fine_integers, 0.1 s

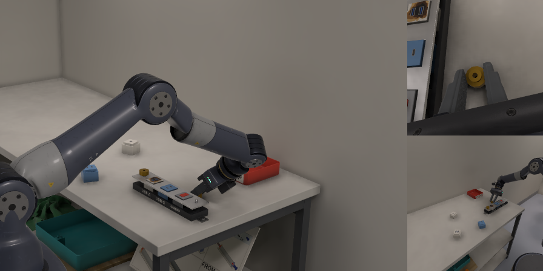R 632 139 17, -22 67 -70, 95 32 0, 24. Base. Camera -328 -1209 772, 55 76 -34, 82 -58 3
63226,13907,1718,-14253,-19757,-5948,2404,0,0,0

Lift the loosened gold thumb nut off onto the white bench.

63210,13856,2427,-14251,-19755,-5951,0,4,0,1
